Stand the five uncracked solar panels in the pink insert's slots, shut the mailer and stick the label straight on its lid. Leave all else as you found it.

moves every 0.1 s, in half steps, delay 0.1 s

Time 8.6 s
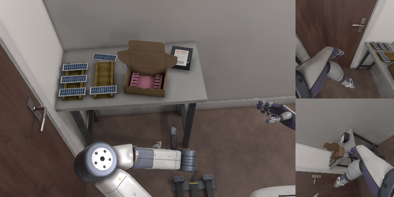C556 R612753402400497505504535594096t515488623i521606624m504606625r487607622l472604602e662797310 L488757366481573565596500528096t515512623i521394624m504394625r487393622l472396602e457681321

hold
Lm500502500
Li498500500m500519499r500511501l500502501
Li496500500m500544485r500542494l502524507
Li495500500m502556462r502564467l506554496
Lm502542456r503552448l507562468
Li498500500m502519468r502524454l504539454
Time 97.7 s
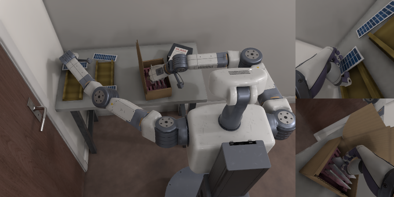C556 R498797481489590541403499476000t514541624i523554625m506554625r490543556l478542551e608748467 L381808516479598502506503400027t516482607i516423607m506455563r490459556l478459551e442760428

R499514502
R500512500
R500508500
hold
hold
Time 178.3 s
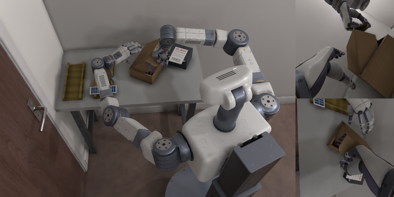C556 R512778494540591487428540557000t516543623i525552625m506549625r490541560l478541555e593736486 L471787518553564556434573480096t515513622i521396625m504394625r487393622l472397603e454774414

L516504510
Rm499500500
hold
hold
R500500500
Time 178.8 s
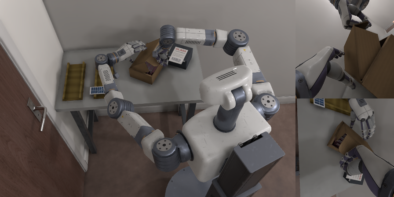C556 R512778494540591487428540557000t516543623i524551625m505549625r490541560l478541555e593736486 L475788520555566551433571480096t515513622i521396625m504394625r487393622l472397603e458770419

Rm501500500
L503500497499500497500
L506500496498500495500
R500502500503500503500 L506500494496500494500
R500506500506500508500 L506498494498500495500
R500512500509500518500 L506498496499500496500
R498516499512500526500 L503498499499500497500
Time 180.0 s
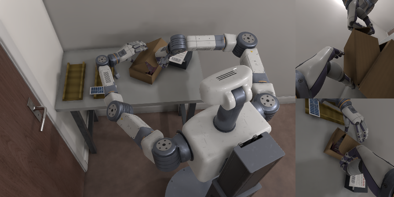C556 R511783494514599501421511561000t516543623i524551625m506549625r490541560l478541555e606743488 L476788519558565549436574478096t515512623i521396625m504394625r487393622l472397603e457773417

R490522505514500533500e540530500 Le500500500
R487520506515500531500
R485520507515500531500
R482518509516498531500 Lt501499500
R482518509515498531500
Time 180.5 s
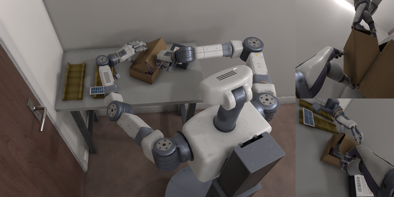C556 R507789496484597516423477560000t516543623i524551625m506549625r490541560l478541555e617754487 L476788519558565549436574478096t514512623i521396625m504394625r487393622l472397603e457773417

R485514507512500526500 Lt502499500
R487512506509500518500
hold
R497504501501500503500 Lt502499500
Lt502501499
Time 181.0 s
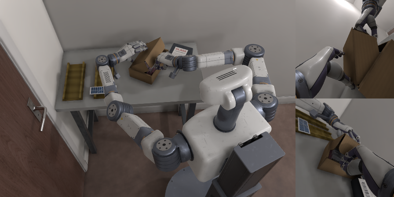C556 R503791498468592524428460557000t516543623i524551625m506549625r490541560l478541555e619761486 L476788519558565549436574478096t515513622i521396625m504394625r487393622l472397603e457773417

Lt502502499
Lt502502499
L503502499501500503500
R497500501 L505504498507500511500
R497500503 L508508496510500520500t502501500
R495500502 L510510495512500526500e475508474
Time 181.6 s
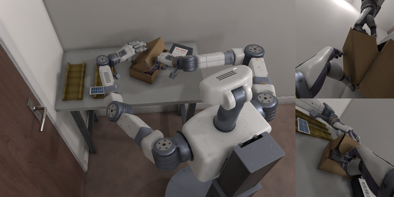C556 R503791498468592524428460557000t516543623i524551625m506549625r490541560l478541555e619761486 L477788518555566551432571480096t515516620i520395625m504394625r487393622l472397603e456774415

R495500502 L513512494515500531500e475510470
R495500502 L513514494516500531500i502499500e476510472
R495500502m500502500 L512516496513500528500i503499500
R497500503t501502499 L508514496509500522500
L507512498507500517500
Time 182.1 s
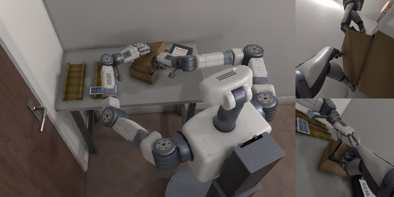C556 R502791498468592524428460557000t516542623i524551625m506548624r490541560l478541555e618761486 L478790518538570560417555488096t515517620i519394624m504394625r487393622l472397603e450775409

Rm500502501 Lt501500500i504500500
hold
Li505501501
Li506501501
R497500503
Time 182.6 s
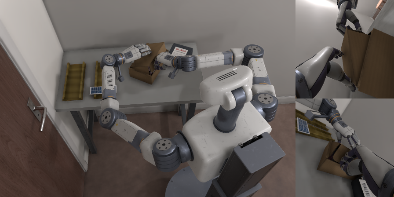C556 R502791498468592524428460557000t517542623i524551625m506547624r490541560l478541555e618761486 L478790517534570562415551489096t515517620i518394624m504394625r487393622l472397603e450776409

R497500503502500505500i499498500 L501508503495502496500i507501501
R495500502505500510500 L501504504491504488500
R497500503509500516500 L498502506489504483500i507502501
R497500503512500521500 L496500505491504484500
R497502501513500524500
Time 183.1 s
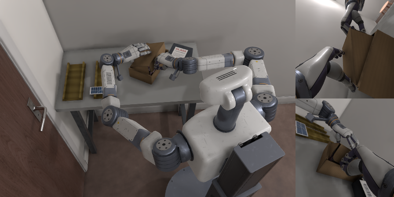C556 R502791499459586529433450555000t517542623i524550625m506548624r490541560l478541555e621767485 L478790518543570557420559487096t515518620i525394624m504394625r487393622l472397603e453774412

R497502501513500524500e520540486 Lt501499500
R497504501512500521500 L502504501501500504500i501501500
R497502501509500518500 L504506499503500510500i500501500
R500502500507500515500 L505508498506500513500t500499501
R500502500506498513500t501507498i499498499m500499499r500500501 L504510499508500513500i499499500
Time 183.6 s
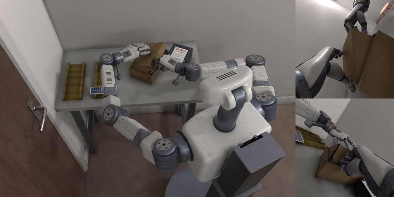C556 R501791499446576536442435550000t516541623i524549625m506549625r490541560l478541555e624774482 L478790518541571558419557488096t514519619i524396625m504394625r487393622l472397603e452774412

R500502500506500508500l501499501 L503510499506500513500i499499499
R499500502504500506500 L502510501505500510500i499499500
Rt501507498r500500501 L502510501502500507500t501499500i500499500
Li500499500
R499500504499500502500
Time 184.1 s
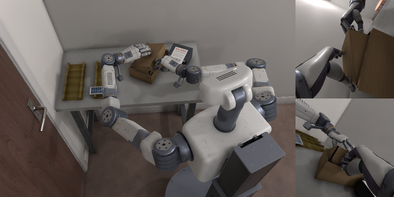C556 R501792499442572538446431547000t516542623i523549625m506549624r490541561l479540556e625779480 L478791518536571561415551491096t514517620i521393624m504394625r487393622l472397603e451775410

Rt500508498 Lt502500500
hold
R499500502 L501506503499500502500i501502501
R501500503t500508498m500498499 L503508503501500504500i502502501
R504500501 L503508503502500507500t503499501
R507498498 L503510503503500510500
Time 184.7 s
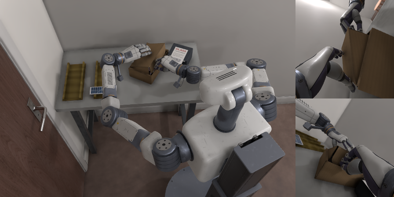C556 R501792499441572538446431547000t515543624i523550625m506549625r490541562l479540556e626779480 L478791518535571562414550492096t514518620i521393624m504394625r487393622l472397603e451775410

R510498497499502497500t501508498 L503512503504500512500
R513498494496502494500t501509497i499496498m500497498 L503512503505500515500t502500500i502503501
R515502493494500492500t501510497m500496498r500500499l500501499 L503514503507498515500
R518506491495500490500t500510497i498494498 L501514503507498515500
R517512493494500487500t501511496i498493498m499495498r500500498 L502514501507498515500
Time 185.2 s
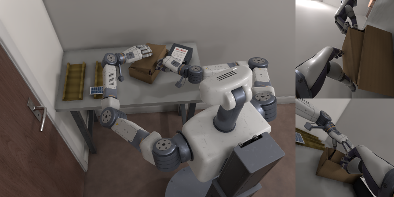C556 R504792497444575536443434549000t516545624i524552626m506550625r490541561l478540555e628777480 L479792518528570565409541494096t515518620i522393624m504394625r487393622l472397603e450775409

R513522494491502484500t501512495i498492497m499494497l500500499e499478508 L499514502507500515500i500504502
R506532494490502481500t500504498i499496498m500498499r500501497l500501498e492478510 L499514502507500515500t501499501i500505502
R504536495490502480500t499501500i499497499m500499500r500501499l501500499 L499514504505498515500
R504538495488502479500t499501499i500498499r500500501l501500501 L497514503506498513500t500499500i500505502
R506538496488502479500t500502499 L497512503506498513500
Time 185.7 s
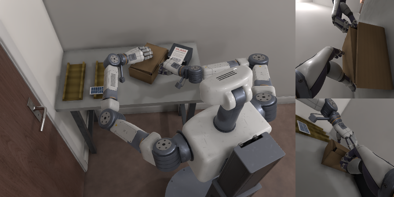C556 R508799495457585531435447555000t516544624i524553626m506550625r490542559l478541553e627772482 L479794518519569569405530496096t515517620i522393624m504394625r487393622l472397603e449776407

R504536495490500481500m500499499 L495512502505498510500i500505502
R503528497492500487500r500500501 L497510503504498508500
R503520499494500492500 Li500505502
R500510500498500495500i499497499 L497508503
L497508503499500502500
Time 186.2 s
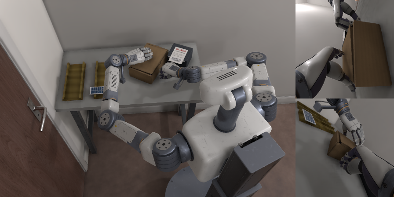C556 R509806493468592524429460559000t516544624i525552626m506550625r490541561l479540555e624771483 L479794518515568572403525497096t514517619i521394624m504394625r487393622l472397603e448776406

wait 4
Li501505502
R499502502
hold
hold
Li502505502
hold
hold
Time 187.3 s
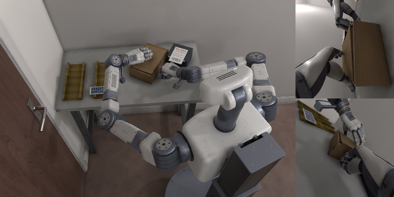C556 R509806494468592524429460559000t516544624i525552626m506550625r490541561l479540555e624771483 L479795518515568572403525498096t514517619i521395624m504394625r487393622l472397603e448776406

R499502504 L495502502496498494500i501504501
R497500503500502500500 L495498502490498486500
R495500502 L494494504487500476500i501503501
R495500502 L494488504485500471500i501500500e512490519
R495500502 L494486504484500469500i499497499e512484521
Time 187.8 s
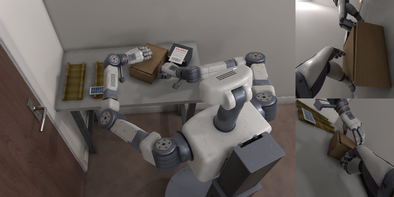C556 R508806494469592525430460559000t516544624i525552626m506550625r490541561l479540555e623771483 L478794519521570568406533496096t515517620i522398625m504394625r487393622l472397603e449776408

R495500502 L495486502483500471500t500498502i499496499e514488520
R495500502 L493488502483500471500t500497503
R493500502 L494488504485500471500
R492500504 L495488502486500474500t500498501
R492500504 L499492502487500476500
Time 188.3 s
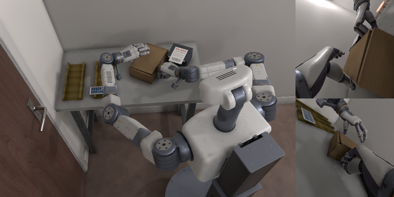C556 R507806495469592525430460559000t516544624i525552626m506550625r490541561l479540555e622771483 L477790519543570557419558488096t515514623i521394624m504394625r487393622l472397603e454773414

R494500504 L500494500491500484500
R492500504 L505496498495500490500
R492500504 L505498498498500495500
R495500502 Lt501498501
L504500499499500497500
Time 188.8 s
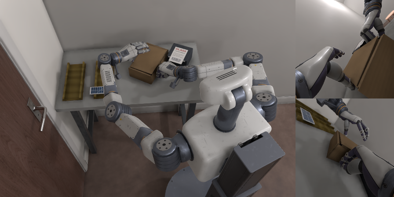C556 R505806496469592525430460559000t516543624i525552626m506549625r490541561l479540555e620771483 L478789519550569553426566485096t513515622i521394624m504394625r487393622l472397603e456773416

R497500501 Lt504496502
hold
Lt506496502
Lt506496502
R497500501 Lt507495502
R495500502 L504500499
R495500502498498499500 L506500496499498497500t507495502
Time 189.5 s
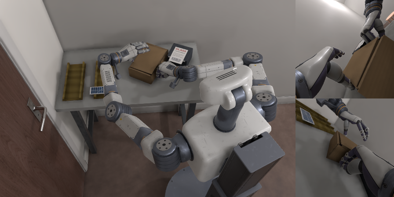C556 R505806496468591525430460559000t516543624i525552625m506549625r490541561l479540555e620772483 L478789518551568552427566485096t513514622i521394624m504394625r487393622l472397603e456773416

R497500501498494499500 L507500487499498496500t507494502
R501500498501488498500m499502500 L504500478500496494500t508493502
R506500494501482498500t500503498i499497499e518480502 L505500468502494494500t510493503
R509500493499478497500 L505500462505494493500
R511500493499476497500m500502501 L505500457505494493500t511492503
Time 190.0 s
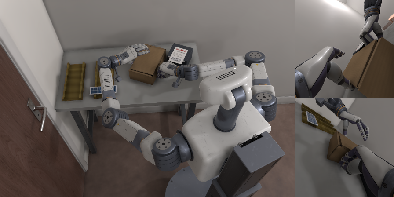C556 R506806495466591521424460551000t516543623i524551625m505548624r490541561l479540555e624769483 L478788513551566555429569484096t511515622i521394624m504394625r487393622l472397603e450779407

R509500493499476497500 L506500458503494492500t512491503
R507500492498476499500t500503499 L508502458502492494500t512490503e472530441
R507502492498478499500 L508502458504494495500t512490503e475526440
R507502492501478498500 L508502458504494495500t512489504
R506502494501478498500 L510502461504494495500t512489504
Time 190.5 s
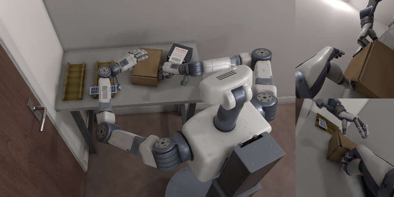C556 R509806493462591515417459538000t516543623i524551625m505548624r490541561l479540555e630765483 L478788504550563560432571483096t513514622i521394624m504394625r487393622l472397603e444785396

R504502495499482497500 L509502469502496494500t513489504
R501502496499488497500 L510502478502498494500t513489504
Lt513489503
hold
L509502499499500497500t512488504
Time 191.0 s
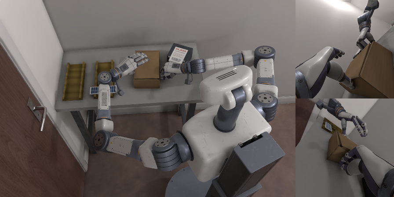C556 R510806492461591511413459529000t516543623i524551625m505547624r490541561l479540555e632761483 L478788498549560563433572482096t515513622i521394624m504394625r487393622l472397603e442788387

hold
hold
R498502495499492497500 L510502489499498496500t512488503
R498502493499486497500 L512502479501496496500
R499502491499482496500 L514502467503496497500
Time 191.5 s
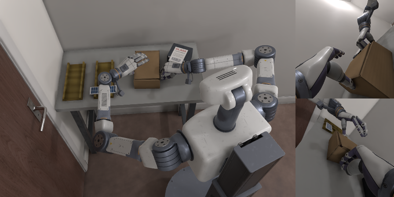C556 R511806492460591510412459525000t516543623i524551625m505547624r490541561l479540555e633759484 L478788497548560564433572481096t516513623i521394624m504394625r487393622l472397603e441789385

R499504491499478496500 L515502463504496495500
R501504492499478497500 L516504461504496495500t510487503
R501504490499476497500e479426512 L516504461504494495500t510486504
R500504489499476497500e462402510 L518504462504494495500t510486504
R496504488501476496500 L518502460504494495500
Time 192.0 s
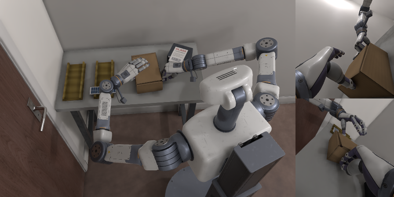C556 R512806490459591503409459511000t516543623i524551625m505547624r490541561l479540555e632749485 L479788488545558568434573481096t516513623i521394624m504394625r487393622l472397603e439792375

R495504490501478496500e418362498 L518504460503496497500e493506453
R498504493501480496500 L518504462503496497500t511485504e495506456
R500502494499482496500 L517504470503496497500e498508465
R500502494499486496500e450448491 L516502478t511485504e501510473
L515502488e503508486
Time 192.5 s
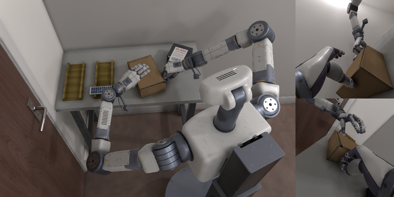C556 R512806489459591497409459496000t516543623i524551625m505547624r490541561l479540555e618723484 L481788479541556572435573480096t517512623i521394624m504394625r487393622l472397603e437792364

Le504506495
Lt508486503
hold
Lt507486503
R499502497 L510504501500500500500
R506498500 L512506502497498509500t506487503
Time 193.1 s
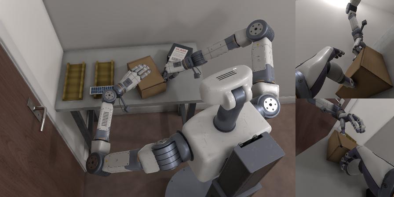C556 R513806489459591496409459494000t516543623i524551625m505547624r490541561l479540555e616721484 L481788478541556572435573479096t517512623i521394624m504394625r487393622l472397603e436792362

R516494503e504484495 L516510503493496521500
R523490508e519488494 L516512503492492529500t504490502
R526486511500502500500e537502496 L514512503491492533500t502494502
R527482514502510505500 L512512502490492535500t500498501
R521482512503520510500t500501500i499499500m500501500 L508510503491492533500t498503500
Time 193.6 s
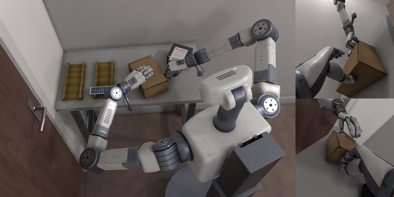C556 R518803491458591497409458496000t516543623i524551625m505550625r490541561l479540555e624721483 L483791479520570568420552470092t521501626i521394624m504394625r487393622l472397603e430780364

R518482510504524512500t500494500i500505500m501507500r500500502l500500501 L506510502492494529500t496507498
R516482510504526512500t500486501i500511501m500514501l500500502 L504508501492498523500t495509497
R517482512504526512500t500483501i500510500m500515501r500501503e584636479 L502508501491498520500t496508497e495488509
R518482515504528512500i500511500m500511501r500500502l500500502 L501508503491498518500e494476517
R514476515506530513500t500494500m501505500r500500502 L502508501494500517500t499503499
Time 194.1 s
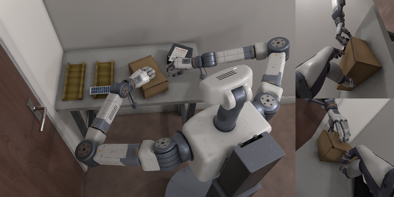C556 R522799494451587509414450513018t516529624i524561626m505564626r490542563l478540557e643745481 L483794479503577564413533464096t516510623i521394624m504394625r487393622l472397603e428774367

R514476515507534515500l500500501 L502508501494502517500
R514476514507536517500r500499501l500499501 L503510499492502516500
R513478511507536517500r500499501 L502510501492500516500
R511480510507536517500t499501501 L500508500493500514500
R508480507507534517500r500499501l501500501 L498504499
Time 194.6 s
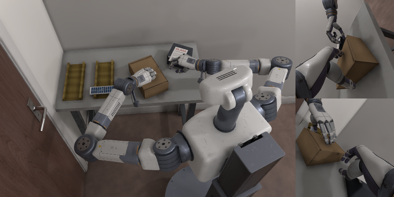C556 R526793498446578532430438536025t516526624i524566626m506567626r490541565l478539559e652772472 L483795479492580559409518463096t515512623i519393623m504394625r487393622l472397603e428769372

R506482506507534517500l501500501 L494498500496500505500i503502501
R506482506507534515500t500501500 L490482499
R506484502505536515500 L481464500492498504500i503504501
R504482499505534515500 L471442503482496502500
R503484499507534517500 L463432508475494500500t500489502i499508501m500511500r500510500l500509504
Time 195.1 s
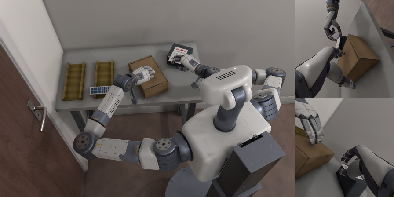C556 R528788500449569552453427551024t515528625i524566626m506567626r490540566l479539560e646786468 L479789479489584553409513461096t515512623i522396625m504394625r487393622l472397603e427765374

R501486498507536517500 L455434512468494499500i499508501m500512500r500512500
R499488496505536515500 L452448517464494500500t500490501i499508501m500512500l500505502
R498486493505536515500 L446458521461492501500t500494500i500506500m500505500l499500500
R498486493507534515500 L444476525461492503500t500497500i500502500m500501500r500503500
R497486490507534515500e430542488 L444490527463494504500t500490501i500506501m500503500e525458562
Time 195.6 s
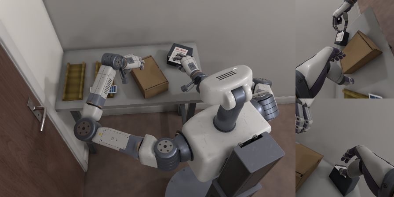C556 R528784499458560568479420557024t515528625i524566626m506567626r490540566l479539560e635798465 L468777482487595527411501454078t515500624i521407625m504407625r487405622l473408608e429756385

R496484488505534515500e426538488 L443502529463496504500t500499500i500501500m500501500
R495484483505536515500e421534485 L442508531464496506500
R497482480505536515500 L449512531466496507500m500499500
R500476477505534515500 L462510523475498506500
R502474475505530515500e425532467 L478508514484498503500
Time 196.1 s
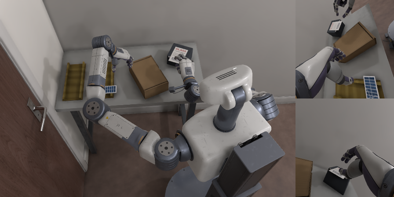C556 R528778495475550583511416554024t515528625i524566626m506567626r490540566l479539560e612809460 L453778488483598494413482454075t515498624i521408625m504408625r487407622l473408608e440745405

R504474478505524510500e436536458 L489502507
R503480484502518505500e456528463 L496500501497500501500
R503488492501508503500e479512482
hold
hold
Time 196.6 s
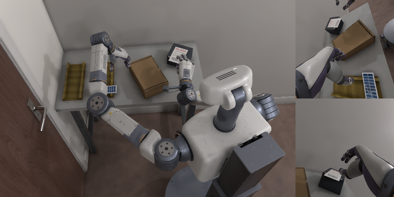C556 R529774492484547587522416550024t515528625i524566626m506567626r490540566l479539560e602815453 L452779488482598490413479455076t515498624i521408625m504408625r487407622l473408608e442744407

hold
R500500500 L500500500
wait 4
R501496498 L500498500
R501484498e500486500 L500486500e500486500
R500468500e500468500 L500468500e498468499
